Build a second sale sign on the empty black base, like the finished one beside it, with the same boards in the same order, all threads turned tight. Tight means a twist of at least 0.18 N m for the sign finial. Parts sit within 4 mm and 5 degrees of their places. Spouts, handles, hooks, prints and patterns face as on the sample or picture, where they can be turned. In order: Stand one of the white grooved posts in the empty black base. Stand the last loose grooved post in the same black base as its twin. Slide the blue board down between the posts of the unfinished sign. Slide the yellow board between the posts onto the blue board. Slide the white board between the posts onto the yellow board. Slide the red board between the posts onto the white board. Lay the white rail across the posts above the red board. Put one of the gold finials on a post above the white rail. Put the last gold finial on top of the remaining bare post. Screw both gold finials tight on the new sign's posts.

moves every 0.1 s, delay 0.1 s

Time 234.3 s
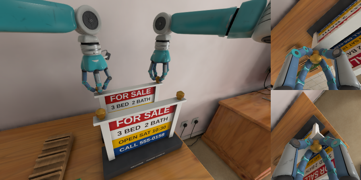C528 R530541356499600500532500405025t500482624i519500624m500520623r480500623e582489305 L468542332500600500591500541025t500519623i519500624m500480623r481500624e422487276 E488529

R500499499500547500500t500503498i496500498m500496498r503500499 L500498499501549500500t500493496i487500493m500512494r513500493
R501499499499552500500t500508496i489500495m500489495r508500496e499501500 L500498499500555500500t500489494i482500490m500518491r518500490
R501499499499553500500t500512495i484500492m500484492r514500493 L500498499500555500500m500516492r517500491
R501499499500554499500t500512494i483500491m500482491r516500492 L500498499500555500500i483500492e499494501
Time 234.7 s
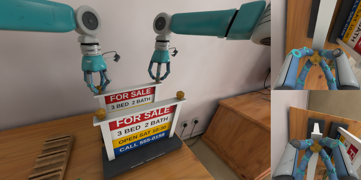C528 R530542357499600499456499410021t500484623i517500623m500518623r482500622e582490304 L468542332500600501593500463021t500517622i517500622m500483622r483500622e421486276 E488529

R500499498500554499500t500512494i483500491 L500498499500556500500
R500498498500554500500m500482491 L500498499500556500500
R500499499500554500500 L500498499500556500500
R500499499500554500500 L500498499500556500500
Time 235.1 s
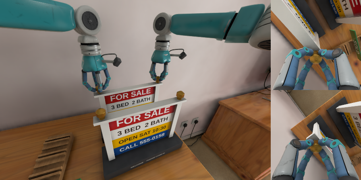C528 R530542356499600500405499469021t500484623i517500623m500518623r482500622e581493304 L468542332500600501535501406021t500517622i517500623m500483622r483500622e421484276 E488529

R500499499500554500500 L500498499500556500500e500495501
R500499499500554500500 L500498499500555500500
R501499499500554500500 L501498499500555500500
R500499499500553500500 L500499499500556500500
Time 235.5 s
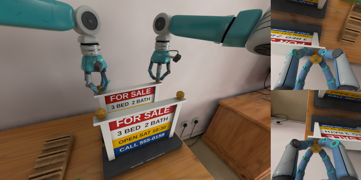C528 R530542356499600500407499538021t500484623i517500623m500518623r482500622e580495303 L468542332500600501464501407021t500517622i517500623m500483622r483500622e421483276 E488529

R500499498500553500500 L500499499500556500500
R501499499500554500500 L500498499499556500500e502497501
R501499499500554500500 L500498499500555500500
R500499499500554500500 L501498499500555500500
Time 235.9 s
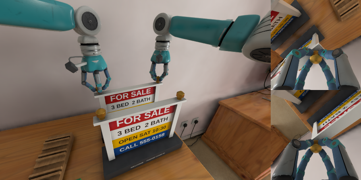C528 R530542356499600500462500593021t500484623i517500623m500518623r482500622e579498302 L468542332500600500407501463021t500517622i517500623m500483622r483500622e421483276 E488529

R500499499500554500500e497504499 L500498499500556500500
R500500499500554500500 L500498499500556500500
R501500499500554500500 L500498499500556500500e500494501
R500500498500554500500 L500498499500556500500
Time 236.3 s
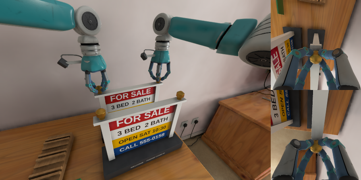C528 R530542356499600500540500592021t500484623i517500623m500518623r482500622e577500302 L468542332500600500410500543021t500517622i517500623m500483622r483500622e421482277 E488529

R500500499500554499500 L500498499500556500500
R500500499500553499500 L500499499500556500500
R501500499500553500500 L501499499500555500500
R501500499500554500500 L501498499500555500500
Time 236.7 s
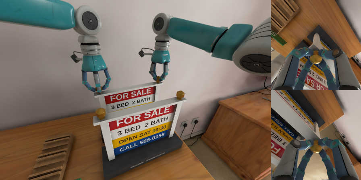C528 R530541356500600499593500536021t500484623i517500623m500518623r482500622e575503301 L468542332500600500471500596021t500517622i517500623m500483622r483500622e421481277 E488529

R501500499500553499500 L500498499500554500500e500498500
R500500499500546499500 L500498499500548499500
R500500499501536500500 L500498499500538499500
R500500498501521500500 L500499499500522500500
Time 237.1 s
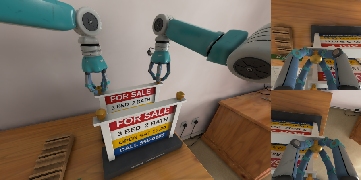C528 R530542356500600499594500465021t500484623i517500623m500518623r482500622e571506299 L468543332500600500543500590021t500517622i517500623m500483622r483500622e421481277 E488529

hold
hold
L500498499500500500500
Rt500509496i487501494m500486494r512501495 Lt500493497i487501494m500512495r512501495
Rt500503498i496500498m500495498r504500498 L501498499500499500500t500497499i495500498m500504498r504500498
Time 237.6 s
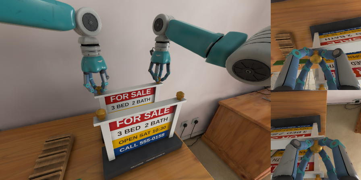C528 R530542356499600500589500454021t500484623i517500623m500518623r482500622e571508298 L468543332500600500554500584021t500517622i517500623m500483622r483500622e421481277 E488529

R501500499500496500500t500499500i501500500m500501500r499500500 L501498499500496500500t500501500i501500500m500499500r499500500
R501500499500489500500t500498500i502500500m500502500r498500500 L500498500500489500500t500502500i502500500m500498500r498500500
R501500499500479500500t500497500i503500500m500503500r497500500 L500499500500480500500t500503500i503500500m500497500r497500500
R500499500500465500500t500496500i504500500m500504500r496500500e508493504 L500499499500465500500t500503500i503500500e500498500
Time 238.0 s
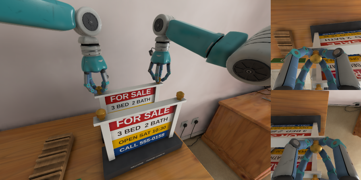C528 R530543356499600500595500468026t500481623i519500623m500521623r480500622e571507298 L468543332500600500540500592026t500520622i520500623m500480623r480500623e421481277 E488529

R500498500500453500500t500494500i505500500m500505500r495500500 L500498498500452500500t500502500m500498500r498500500
R500498499500447500500m500503500r497500500 L500498499500446500500t500502500i503500500m500498500r497500500
R500498499500446500500 L500499499500444500500t500502500i503500500m500497500
R500497499500446501500r500500501 L500499499500444501500t500502501r498500500
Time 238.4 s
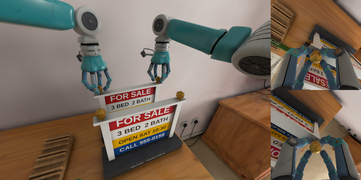C528 R530542356500600500595500532035t500476623i523500623m500524623r476500622e574504300 L468542332501600500475500597031t500522622i522500623m500478623r478500623e421481277 E488529

R500498499500446501500r500500501 L501498499500445501500e501499500
R500498499500446500500 L501498499500445500500r499500500
R501498499500447500500 L500498499501444500500t500501500
R500498499500447500500 L499499499500444500500
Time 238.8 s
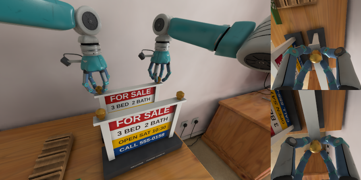C528 R530542356500600500534500594036t500475623i524500623m500525623r476500623e577501301 L468542332500600500408500538035t500524623i524500623m500476623r476500623e421482277 E488529

R500498499500446500500 L500498499500444500500e500500500
R500498499500446500500 L501498499500444500500
R500498499500446501500 L500498499500445500500
R500498499500446501500 L500499499500445500500
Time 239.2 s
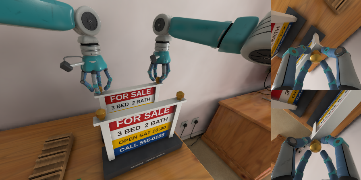C528 R530542356500600500466500594036t500475623i524500623m500525623r476500623e578499302 L468542332501600501406501467035t500525623i524500623m500476623r476500623e421482276 E488529

R500498499500446500500 L500499499500445500500e501502501
R501499499500447500500 L501498499500444500500
R501499499500447500500 L500498499500444500500
R500498499501446500500e505491502 L500498499500444500500
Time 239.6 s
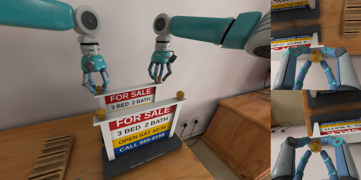C528 R530542356499600500405500532036t500475623i524500623m500525623r476500623e580495303 L468542332501600501470501405036t500525623i524500623m500476623r476500623e421483276 E488529

R500498499501446500500 L500499499500445501500
R501498499500446500500 L501498499500445500500e501501500
R500498499500446500500 L501498499500444500500
R500498499500446500500 L500498499500444500500
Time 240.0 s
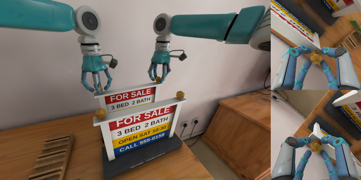C528 R530542356499600500411500454036t500475623i524500623m500525623r476500623e582492304 L468542332500600501549500413036t500525623i524500623m500476623r476500623e421484276 E488529

R500498499500446500500 L500499499500445500500e501503500
R500498499500447500500 L500499498500445500500
R500498499500447500500 L500498499500444500500
R500499499500446500500 L500498499500444500500e500501500
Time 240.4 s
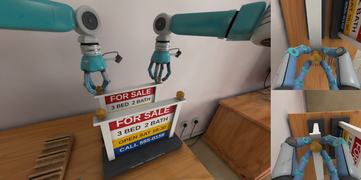C528 R530542356499600499461499408036t500475623i524500623m500525623r476500623e582491304 L468542332500600500594500467036t500525623i524500623m500476623r476500623e421485276 E488529

R500499499500447500500 L501498499500446501500
R501498499500454500500 L501498499500453501500
R501498499500464501500 L500499499500462500500
R500498499500479501500 L499499499501478500500
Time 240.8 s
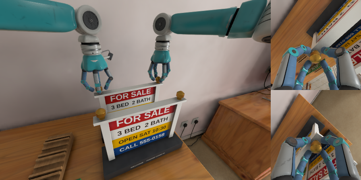C528 R530542356500600499532499405036t500475623i524500623m500525623r476500623e582489305 L468542332500600500592500540036t500525623i524500623m500476623r476500623e422486276 E488529

hold
L500498499500499500500
hold
Rt500504500i496500500m500496500r505500500 Lt500496500i496500500m500503500r503500500
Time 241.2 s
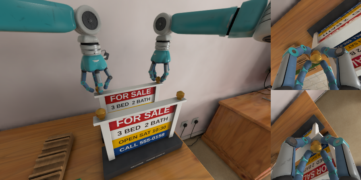C528 R530542356499600499543500410036t500475623i524500623m500525623r476500623e582489305 L468542332500600500586500551036t500525623i524500623m500476623r476500623e421487276 E488529

Rt500505500i495500500m500495500r506500500 L501499499500501500500i495500500m500504500r504500500
R500499499500503500500t500505500i495500500r506500500 L501499499500504500500t500495500i495500500r504500500
R500499499500511500500t500505500i495500500m500495500r505500500 L500498499500511500500t500495500i495500500m500504500r504500500
R500498499500520500500t500501500i499500500m500499500r502500499 L500498499500520500500t500495500i496500500m500504500r504500500
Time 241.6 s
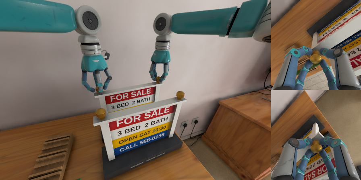C528 R530542356499600499540499408027t500481623i520500623m500520623r481500624e582489305 L468542332500600500588500547027t500520623i520500623m500479623r479500623e422487276 E488529

R500498499500534500500t500503498i494500497m500494497r507500496 L500499499501535500500t500497500m500504500r504500500
R500499499500547500500t500507496i487500494m500488494r514500493 L500499499501549500500t500498499i496500498m500503499r503500499
R500499499500553499500t500511494i482500490m500483491r518500490 L500499499500555500500t500493496i489500494m500510495r510500495e499494501
R500498499500553499500i483500491e499500500 L500499499500555500500t500489494i483500491m500516492r516500492
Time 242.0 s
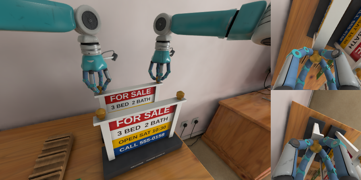C528 R530542356499600499485499401022t500483622i518500623m500518622r483500623e582490304 L468542332500600501600500491023t500518623i518500623m500481623r481500623e421486276 E488529

R501498499500553500500r517500491 L500499499500555500500t500488494i482500491m500517491r517500491
R501498499500554500500t500509496 L500499499500556500500i483500491
R500498499500554500500 L501498499500556500500m500516492
R500498499500554500500 L500498499500556500500
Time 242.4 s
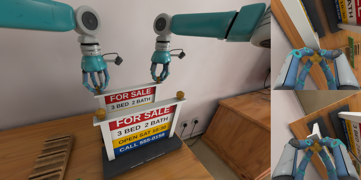C528 R530542356499600499419499442021t500483622i518500622m500518622r483500622e582491304 L468542332500600501561501421021t500516622i516500622m500482622r482500622e421485276 E488529

R500498499500554500500 L500499499500556500500
R500498498500554500500 L500499499500555500500e500495501
R500498499500554500500 L500499499500555500500
R500498499500554500500 L500499499500556500500
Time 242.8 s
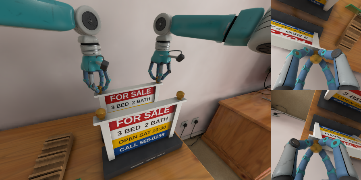C528 R530542356499600500404499527021t500483622i518500622m500518622r483500622e581495303 L468542332500600501474501404021t500516622i516500622m500482622r482500622e421483276 E488529

R500499499500554500500 L500499499500556500500
R500499499500553500500 L500499499500555500500
R500498499500553500500 L500499499500555500500e501496501
R500498499500554500500 L501499499500556500500
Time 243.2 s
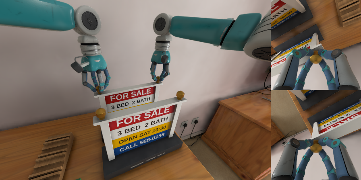C528 R530542356499600500444499583021t500483622i518500622m500518622r483500622e580497303 L468542332501600501417501445021t500516622i516500622m500482622r482500622e421483276 E488529

R500498499500554500500 L500499499500556500500
R500499499500554500500 L500499499500556500500
R501499499500554500500e497505499 L500499500500556500500
R501499499500553500500 L501499499500556500500
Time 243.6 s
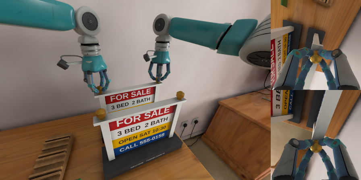C528 R530542356499600500530500595021t500483622i518500622m500518622r483500622e578500302 L468542332500600500406500534021t500516622i516500622m500482622r482500622e421482277 E488529

R500498499500553500500 L501499499500555500500
R500498499500554500500 L501499499500555500500e501496501
R500499499500554500500 L500500499500556500500
R500499499500554500500 L500500499500556500500
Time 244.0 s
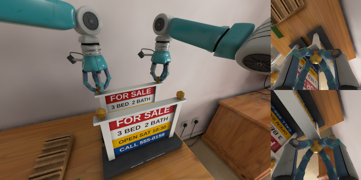C528 R530542356500600500584501554021t500483622i518500622m500518622r483500622e576502301 L468542332500600500452500588021t500516622i516500622m500482622r482500622e422481277 E488529

R500499499500554499500 L500500499500556500500
R500499499500552499500 L500500499500554500500
R500499499500545500500e496504498 L500500499500547500500
R500499499500536500500 L500500499500538500500
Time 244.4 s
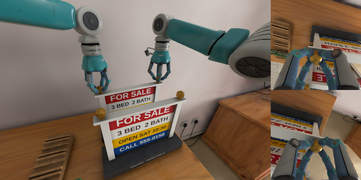C528 R530542356500600499598500479021t500483622i518500622m500518622r483500622e572506299 L468542332500600501530499595021t500516622i516500622m500482622r482500622e422481277 E488529

R501499499500521500500 L500500499500522500500
R500499499500508500500 L500500499500508500500
hold
hold
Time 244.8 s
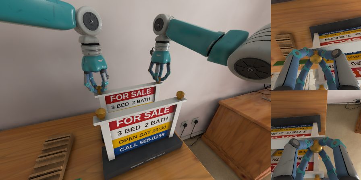C528 R530542356499600499589500454021t500483622i518500622m500518622r483500622e572506299 L468542332500600501555499583021t500516622i516500622m500482622r482500622e422481277 E488529

R500498499500498500500t500507497i487500494m500488495r513500494 L500500499500498500500t500492496i488500494m500512494r512500494
R500498499500496500500t500502499i495500498m500496498r505500498 L500500499500496500500t500497498i496500498m500504498r504500498
R500499499501489500500t500499500i501500500m500501500r499500500 L500500499500489500500t500501500i501500500m500499500r499500500e500498500
R500499499501480500500t500498500i502500500m500502500r498500500 L500500499500479500500t500502500i502500500m500498500r498500500
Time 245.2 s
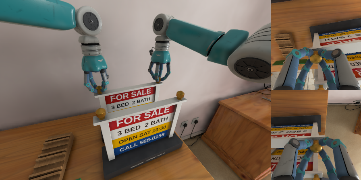C528 R530542356499600499591500459023t500482622i518500623m500518622r483500623e572506299 L468542332500600501552499586022t500517622i517500623m500481622r482500622e422481277 E488529

R501499499500466500500t500497500i503500500m500503500r497500500 L500499499500463500500t500503500i503500500m500497500r497500500
R501498500500453500500t500497500i503500500m500503500r497500500 L500499499500450500500t500504500i504500500m500496500r496500500
R501498500500448500500 L500498499500445500500r497500500
R500498499500447500500i502500500r497500500 L501498499500445500500t500503500i503500500e501500500
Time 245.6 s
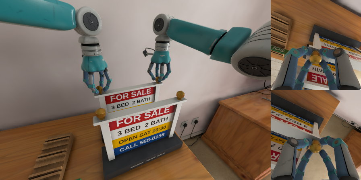C528 R530542356500600500599500513029t500479622i521500623m500522622r479500623e574505300 L468542332500600500496500600030t500521622i521500623m500478622r478500622e422481277 E488529

R500498499500446500500t500499500i502500500m500501500 L500499499500444500500t500502500i503500500r498500500
R500498499500446500500t500498500m500501500r498500500 L500498499500444500500t500502501m500499501
R500498499500446501500t500498501m500502501 L500499498500444500500r499500501
R500498499500446501500t500498501i501500500r499500500 L501498499500445500500e500499500
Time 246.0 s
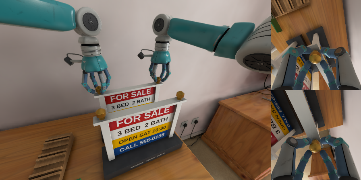C528 R530542356500600500551500586033t500477622i523500623m500523623r477500623e577501301 L468543332501600500417500556035t500524623i524500623m500476623r476500623e421482277 E488529

R500498499500446500500 L500498499500445500500
R501498499500446500500 L500498499500444501500
R500499499500446500500 L500499499500444501500
R500498499500447500500r499500500 L501498500501444500500
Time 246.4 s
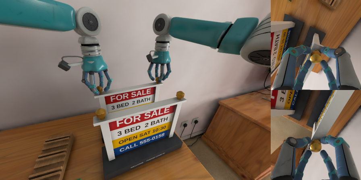C528 R530542356500600500484500599035t500476623i524500623m500524623r476500623e578499302 L468543332500600500401500487035t500524623i524500623m500476623r476500623e421482277 E488529

R500498499500447500500e505490503 L501498499501444500500e499500500
R500498499500446500500 L500498498500444500500
R501498499500446500500 L500498499500445500500
R500498499500446501500 L500499499500445500500
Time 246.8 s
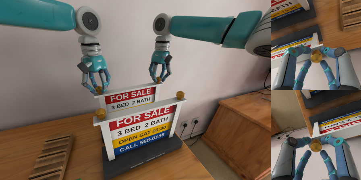C528 R530542356500600500413500549035t500476623i524500623m500524623r475500623e581495303 L468542332500600501451501413035t500524623i524500623m500476623r476500623e421483276 E488529

R500498499500446501500 L500499499500444500500e500501500
R500498499500446500500 L500499499500444500500
R500498499501446500500 L500498499500444500500
R500498499501446500500 L500498499500444500500
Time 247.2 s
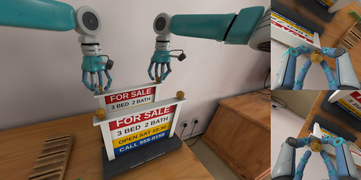C528 R530542356499600500402499481035t500476623i524500623m500524623r475500623e581493304 L468542332500600501521501402035t500524623i524500623m500476623r476500623e421483276 E488529

R501499499500446500500 L501498499500445500500
R500499499500447500500 L501498499500445500500e501501500
R500498499500447500500 L500499499500444500500
R500498499500446500500 L499498499501444501500
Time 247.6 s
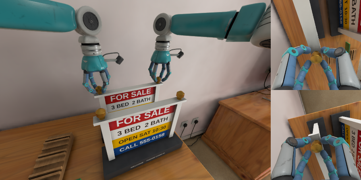C528 R530542356499600500445499416035t500476623i524500623m500524623r475500623e582491304 L468542332500600500586500449035t500524623i524500623m500476623r476500623e422485276 E488529

R501498500500446500500 L500499498500444501500
R501498499500447500500 L501499499500446500500e501502500
R500498499501454500500 L501498499500453500500
R500499499501463501500 L500497499501462500500
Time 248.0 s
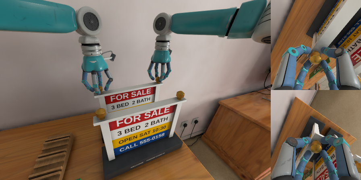C528 R530542356500600500527500404035t500476623i524500623m500524623r475500623e582489305 L468542332500600500594500534035t500524623i524500623m500476623r476500623e422486276 E488529

R500498499500479501500 L500498499501478500500
R500498499500493500500 L499499499500492500500
hold
hold
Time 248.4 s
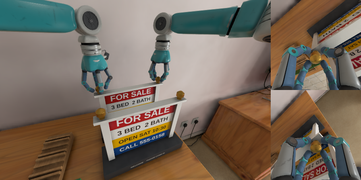C528 R530541356499600500545500411035t500476623i524500623m500524623r475500623e582489305 L468542332500600500585500552035t500524623i524500623m500476623r476500623e422487276 E488529

R500499498500501500500t500504500i497500500m500496500r503500500 L501498499500501500500t500495500i497500501m500505500r505500500
R500499498500503500500t500505500i496500500m500495500r504500500 L501498499500504500500t500494500i496500501r506500500
R500499499500511500500t500505500i496500500m500495500r504500500 L500498499500511500500t500494500i495500500m500506500r506500500
R500498499500520500500t500505500i496500500m500495500r504500500 L500499499500521500500t500496500i494500500m500505500r505500500
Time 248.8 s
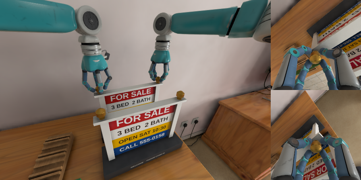C528 R530542356499600500541500409028t500480623i521500623m500521623r478500623e582489305 L468542332500600500588500548027t500519624i522500624m500479623r480500624e422487276 E488529

R500498499500534500500i496500500m500496500r504500500e500499500 L500499499501536500500t500497499i496500499m500504499r504500499
R500499499500547500500t500501500i496500500m500499500r504500500 L500499499501548500500t500493496i490500495m500510495r510500495
R501499499500553500500t500503498i496500498m500494497r504500498 L500499499500554500500t500489494i485500492m500516491r516500491
R500499499500554500500t500508496i490500495m500486493r510500495 L500498500500556500500m500516492e500495501
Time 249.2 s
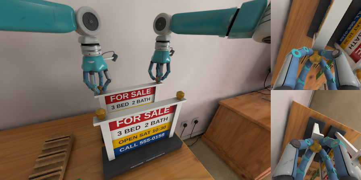C528 R530542356499600500477500403024t500482623i518500623m500519624r481500623e582490305 L468542332500600501598500482021t500517623i518500623m500482623r483500623e422486276 E488529

R500499499500554500500t500513494i484500492m500481490r516500492 L501498499500556500500t500489494i484500492m500517491r516500491
R500499499500554500500t500513494i485500492m500481490r516500492 L500498499500555500500
R501499499500554500500t500512494 L500498499500556500500t500489494
R501499499500554500500 L500498499500556500500e500496501
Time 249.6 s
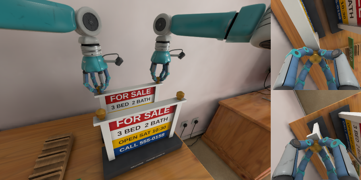C528 R530542356499600500419499441021t500484623i517500622m500518623r482500622e582492304 L468543332500600501562501422021t500516622i518500622m500482623r483500622e421485276 E488529

R500499499499554500500 L500498499500556500500
R500499499500554500500 L500498499500556500500
R500499499500554500500 L500498499500555500500
R500499499500554500500 L500498499500555500500e500495501
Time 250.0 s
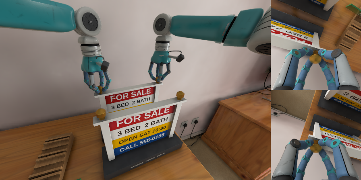C528 R530542356499600500401499517021t500484623i517500622m500518623r482500622e581494303 L468543332500600501484501401021t500516622i518500622m500482623r483500622e421484276 E488529

R500499499500554500500e498504499 L501498499500556500500
R500499499500554500500 L500498499500556500500
R501499499500554500500 L500498499500556500500
R501499499500554500500 L500498499500556500500
